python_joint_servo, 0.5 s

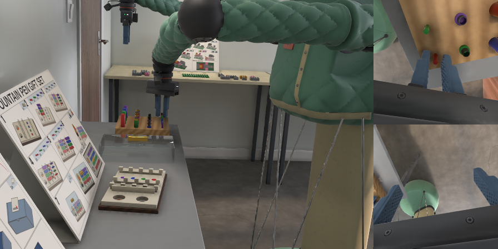R joints 126 93 -112 116 -86 103 -137, 552 -633 306, 0 0 -100, -34 -94 0, 110. L joints 92 -1 -106 105 87 -74 148, 523 -275 70, 0 0 -100, 67 -74 0, 19. Torso joints 643. Camera 1089 1123 422, -42 -87 -25, -91 42 5
right.servo_j([2.196, 1.627, -1.951, 2.022, -1.504, 1.796, -2.385])
right.gripper.move(0.110)
left.servo_j([1.608, -0.009, -1.850, 1.840, 1.523, -1.289, 2.588])
left.gripper.move(0.019)
torso.move(0.643)

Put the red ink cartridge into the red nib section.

left.servo_j([1.603, -0.008, -1.853, 1.838, 1.518, -1.287, 2.587])
left.gripper.move(0.000)
